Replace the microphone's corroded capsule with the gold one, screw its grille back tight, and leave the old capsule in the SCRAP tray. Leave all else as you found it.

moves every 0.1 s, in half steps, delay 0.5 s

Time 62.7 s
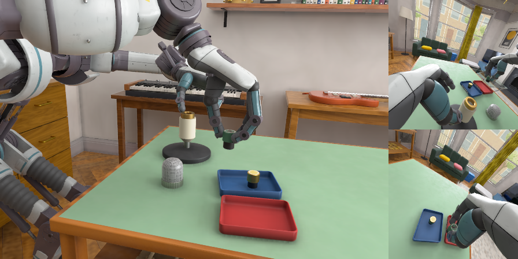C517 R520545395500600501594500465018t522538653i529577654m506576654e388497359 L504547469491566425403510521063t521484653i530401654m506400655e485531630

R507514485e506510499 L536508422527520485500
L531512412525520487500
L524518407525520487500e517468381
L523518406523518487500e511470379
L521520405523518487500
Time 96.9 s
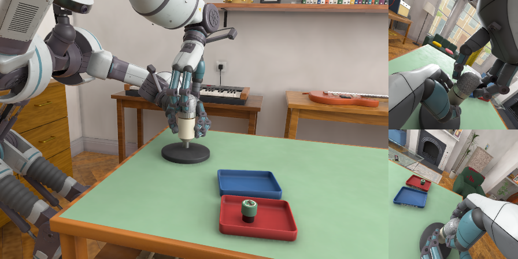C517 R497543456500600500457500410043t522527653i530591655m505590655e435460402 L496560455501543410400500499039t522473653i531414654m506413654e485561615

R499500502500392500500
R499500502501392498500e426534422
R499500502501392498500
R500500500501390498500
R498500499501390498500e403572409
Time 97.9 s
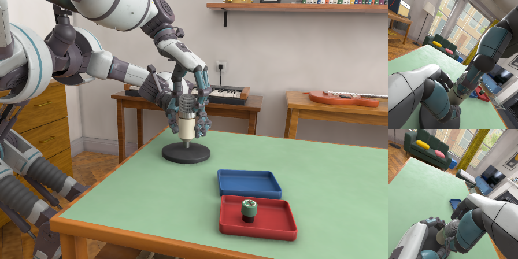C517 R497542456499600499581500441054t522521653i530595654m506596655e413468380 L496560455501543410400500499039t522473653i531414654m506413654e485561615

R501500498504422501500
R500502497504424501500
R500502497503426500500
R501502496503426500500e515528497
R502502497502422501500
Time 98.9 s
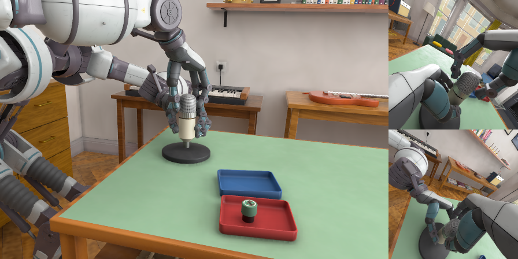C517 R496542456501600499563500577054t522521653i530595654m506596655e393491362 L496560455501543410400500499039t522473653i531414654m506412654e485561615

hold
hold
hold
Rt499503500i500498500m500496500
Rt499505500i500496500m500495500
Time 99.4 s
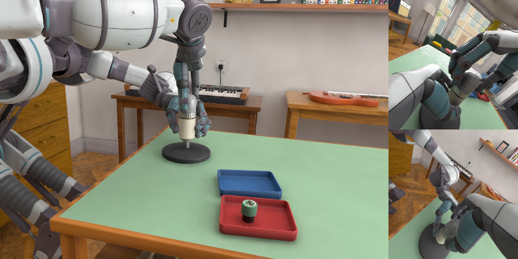C517 R496542456501600500512500599054t522521653i530595654m506596655e404495365 L496560455501543410400500499039t522473653i531414654m506413654e485561615

R500502500500502500500i500496500m500495500
R500502500500506500500t500504500i500496500m500495500
R502500501500524500500t500504500i500496500m500495500
R503500500500544500500t500499500i500496500
R500500500500562500500t501505499m500498499e455496485
R500500500500574500500t502519496i499490498m500494498
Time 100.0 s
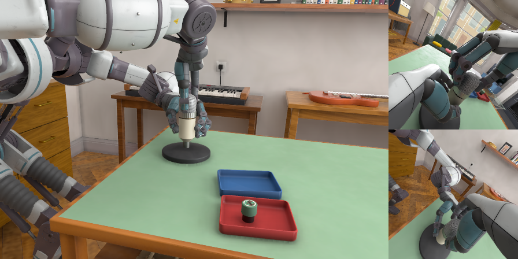C517 R496542456500600500510500599049t521523653i530593654m506593655e405495365 L496560455501543410400500499039t522473653i531414654m506412654e485561615

R503502500501580498500t503530492i499483496m500490497
R502500501501578498500t502527493m500490497
R502500501500576497500t502525494m500489497e477482500
R504500501498576499500t501523495i500485497m500490497
R504500501500576500500t501521495i500487497m501491497
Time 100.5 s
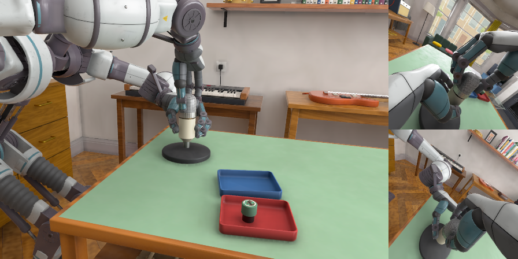C517 R496542456499600500537500593043t521525653i530589655m506588655e399494363 L496560455501543410400500499039t522473653i531414654m506412654e485560615

R504500501501576498500t501519496i499489498m501493498
R503500500501580498500t501516497i499491498m501494498
R504500501500586500500t501515497i499492498e548454533 Lm501512496
R504500501499592502500t500513497i499493498m500495498e568452543
R504502501499598502500t500512498
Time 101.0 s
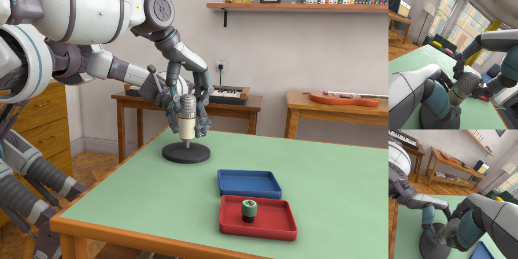C517 R496543456499600500587501548039t522528653i530588654m505587655e392489362 L496560455501543410400500499039t522473653i531414654m506412654e485560615

R503500500497602500500m500495499
R504500498497606500500t501514498i500492499e591426584
R504500498499608502500t501516497i500491499m501494499
R502502497498608503500i500491498e591454589
R501502498498610503500t501515497i499492498
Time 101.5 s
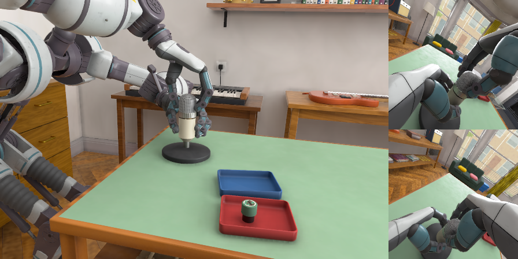C517 R496543456500600501597501478039t521528653i530588654m506587655e400478369 L496560455501543410400500499039t522473653i531414654m507412654e485560615

R501502498499610504500t501513497i499494498m500495498e573476575
R500502497499606504500t501512498i499495499m500496499
R500502497499588504500t501511498e547498544
R498502499499564504500t501513498i500494499e533510523
R498502499500534503500
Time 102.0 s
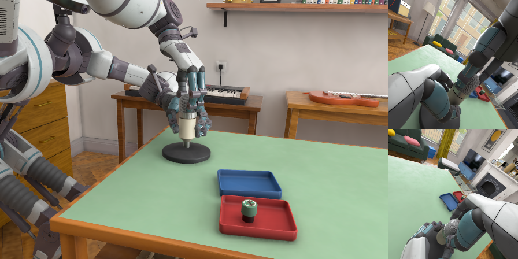C517 R497543456501600501541501409039t521527653i530587655m506587655e421462388 L496560455501543410400500499039t522473653i531414654m507412654e485560615

hold
hold
Rt500512498
Rt500506499i499497499m500498499
Rt499500500i499500500m500501500
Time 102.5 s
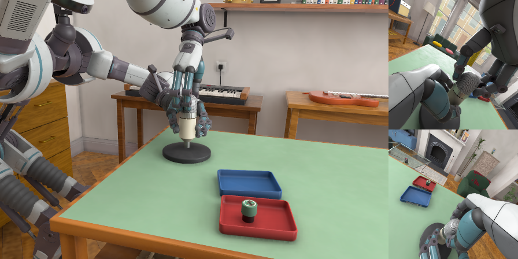C517 R497543455501600500461500408040t521527653i530588654m506587655e434459401 L496560455501543410400500499039t522472653i531414654m507412654e485560615

Rt500499500i500501500
Rm500501500
R500502500t500499500i501501500m500501500
R500502500500494500500i500502500m500502500
R500502500500476500500t499495500i500506500m500506500
R500500500500454500500t499494500i499506500m500507500e484502482
R502500501500426500500t500496500
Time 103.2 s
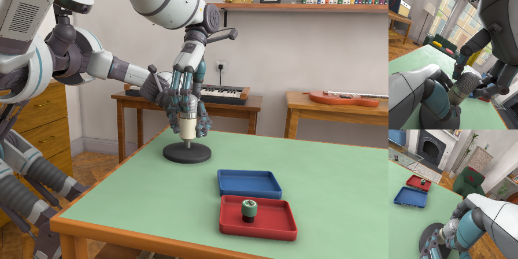C517 R497543455500600500457500410043t522525654i530589654m506588655e435460402 L497560455501543410400500499039t522472653i531413654m507411654e485560615

R502500501501404498500t500499500e453510450
R499498502501394498500
R497498500501392498500t500501500e428530423
R497500500501390498500
R500500500501390498500e411558410
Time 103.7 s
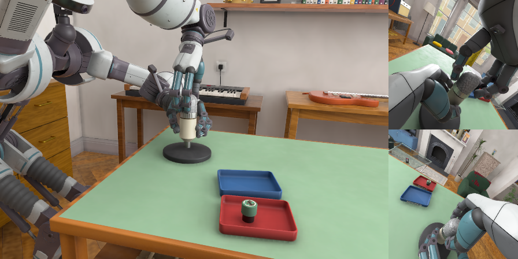C517 R497543456500600500472500404052t521521654i530594654m506593655e433460401 L497560455501543410400500499039t522472653i531413654m507411654e485560615

R498500499501390498500
R498500499501392498500
R497500498502398497500
R498502499504406498500
R500502497504412498500 Lt499464489i498525492
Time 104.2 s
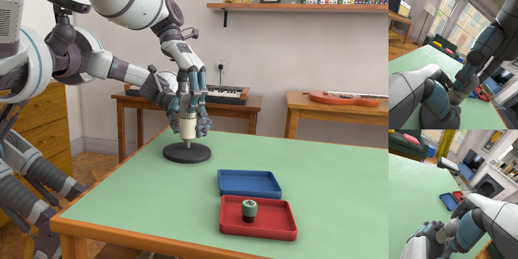C517 R497543456499600500557500418055t521520654i530595654m506596655e418465385 L497560455501543410400500499039t522472653i531413654m507411654e485560615

R500502497503418500500
R500500497503420500500
R500500497504422501500e487538485
R502500497504424501500
R502502497502426501500
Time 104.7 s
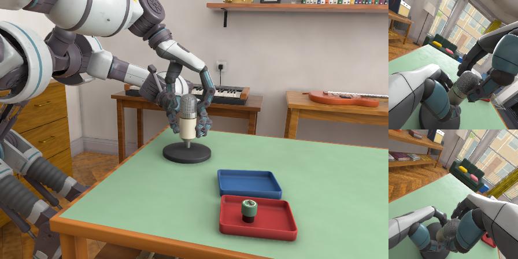C517 R496543456500600498600500496055t521520654i530595654m506596655e398480367 L496560455501543410400500499039t522472653i531413654m507411654e485560615

R502500497502424501500e530528501
R501500498502422501500
R502502497503422502500
R501502498502430501500
R501502498500444503500
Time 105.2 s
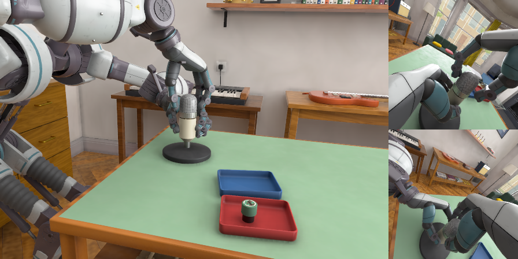C517 R496543456500600499579500561055t521520654i530595654m506596655e392490362 L496560455501543410400501499039t522472653i530413654m507411654e485560615

R501500498500468503500
hold
hold
hold
Rt500503500i500498501m500497500
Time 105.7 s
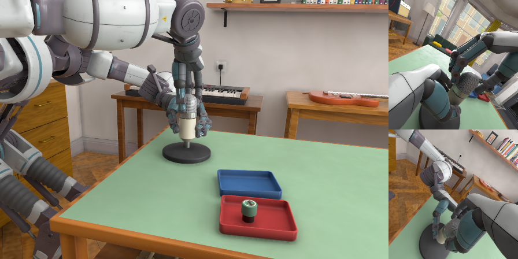C517 R496543456501600500524500597055t521521654i530595654m506596655e402494364 L496560455501543410400501499039t522472653i530413654m507412654e485560615

Rt500506500i500496501m500494500
Ri500495500
R500502500500504500500t500505500i500493500m500494500
R502502501500524500500t500505500i500494500m500495500
R502500501500546500500t501506499i500495499m500498499
R501500498500564500500t502517496i500489497m500495498e454498484
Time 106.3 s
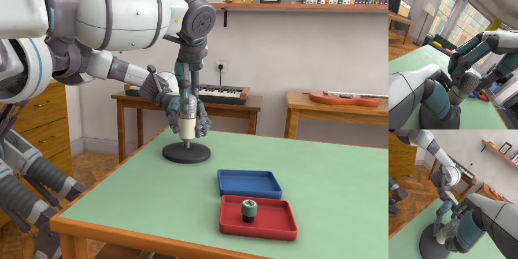C517 R496543456500600500511500599054t521521654i530595655m506595655e405494365 L496560455501543410400501499039t522472653i530413654m507412654e485560615

R501500498501574498500t502525493i500485495m500493497
R502500501501578498500t501519495i500488497m500494498
R503498502501578498500t501518496i499486497m500493498
R503498502501576498500t501517496
R503498502501574498500i499487497e486472505
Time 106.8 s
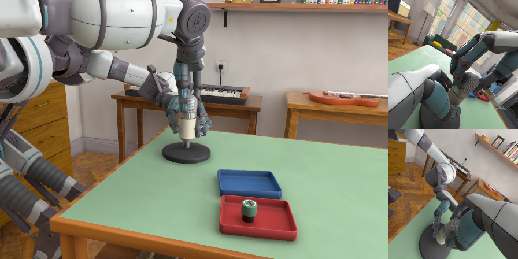C517 R496543456500600500526500596041t521527654i530588655m506588655e402494364 L496560455501543410400501499039t522472653i530413654m507412654e485560615

R504498501500576500500t501517497i499488498m501494499
R504498501500578500500t501516497i500489498m501495499e516466515
R504498501498582499500
R504500501498586499500t501514497i500491498m500496499e547454531
R504500501500590500500t501512498i499493498m500497499
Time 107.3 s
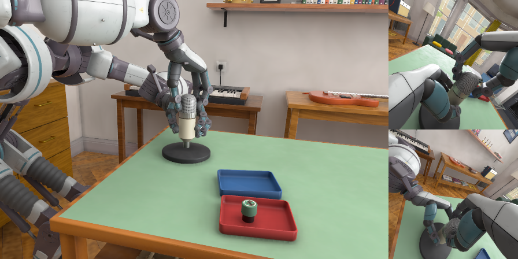C517 R496543456499600500580500560038t522528653i530588654m505587654e392489362 L496560455501543410400501499039t522472653i530413654m507412654e485560615

R504500501500596500500t501510498e577438558
R506500499499602502500i499494499
R506500499498606503500t501509498
R503500500498608503500t501511498e595436592
R503500500498610503500t502513498i500493499
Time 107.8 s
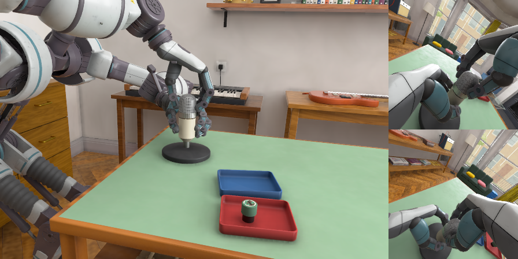C517 R496543456500600500600500494039t521528653i531587655m506587654e397480367 L496560455501543410400501499039t522472653i530413654m507412654e485560615

R504500498498610503500e584466584
R503500500498610503500t502512498
R501502498499606504500
R501500498499588504500t502510498i499494498e547498544
R501500498499566504500m500497499e534514522
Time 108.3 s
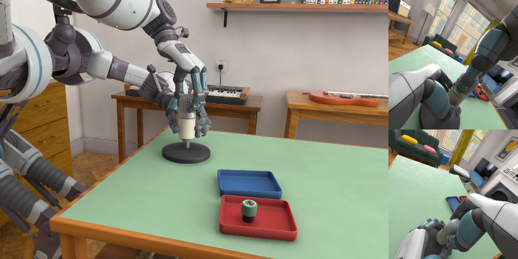C517 R497543456501600502558501418040t521527653i530587655m506587654e417464384 L496560455501543410400501499039t522472653i530413654m507412654e485560615

R501502498500536503500t502509499i499495499
Rt502510498i500494499
R502500501t503514497i500492498m501496499
Ri500492498
Rt502509499i500494499m500497500
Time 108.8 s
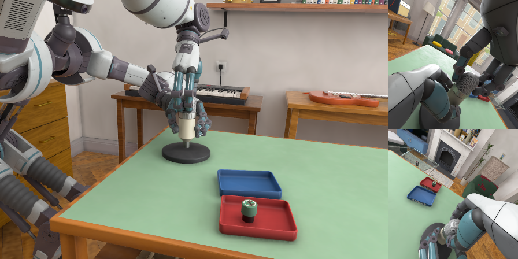C517 R497543455501600500471500404040t520527653i530587655m506587654e432458401 L496560455501543410400501499039t522472653i530414654m507412654e485560615

Rt500502500i500498500m500499500
Rt500499500i499500500m499500500
R503500500502498501500t500499500i500501500m500501500
Rt500499500
Rt500499500i500501500m500501500
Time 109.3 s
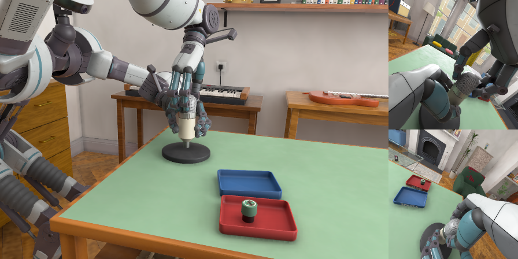C517 R497543456501600499456500410040t521527653i530588655m505588655e435460402 L496560455501543410400501499039t522472653i529414654m507412654e485560615

R500502500500494500500t500496500i500503500m500503499
R500502500500476500500t500494500i500507500m500507499
R502502501500452500500t501495500e484502482
R502500501500424500500t501498500i500503500m501504500
R502500501500402500500e454512449
R500500500500392500500
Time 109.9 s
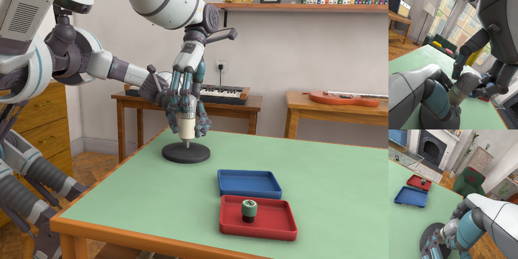C517 R497543456500600500457500410044t520525653i530590655m505589655e435460402 L496560455501543410400501499039t522472653i529414654m507412654e485560615

R498502499501392498500
R500500500501392498500e417544415
R499500502501390498500
R498502499501390498500
R498502499502392497500
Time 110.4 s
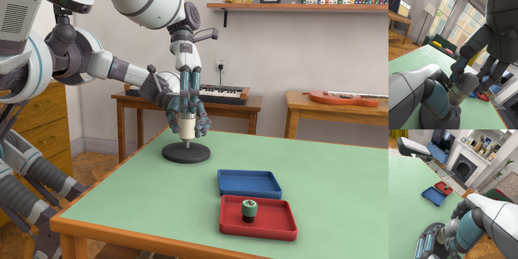C517 R497543456499600500515500401055t521521653i530596655m506596654e429460396 L496560455501543410400501499039t522472653i529414654m507412654e485560615

R497502498504400498500
R497502498503406500500
R500500497503412500500
R502502497503418500500
R502502497503422500500
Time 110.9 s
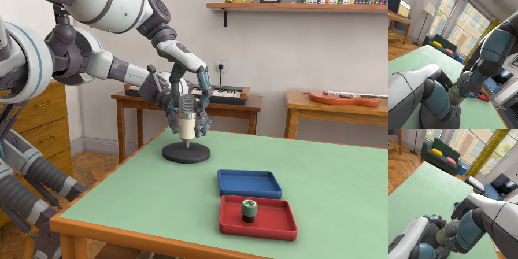C517 R497543456499600499590500456054t521521653i530595655m506596654e409471376 L496560455501543410400501499039t522472653i529414654m507412654e485561615

R500502497504424501500e488542483
R500500497504424501500
R501502496504424501500
R502502497502424501500 Li500525492m500513497
R503502500502422501500e547524509
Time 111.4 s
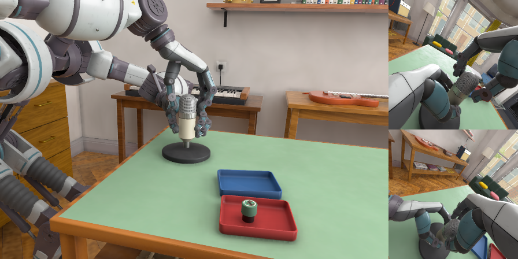C517 R496543456500600498594501533054t521521653i530595655m506596654e393485364 L496560455501543410400501499039t522472653i529414654m507412654e485561615

R503502500502422501500
R502502497500430503500
R501500498500446503500
R500500500500470503500
hold
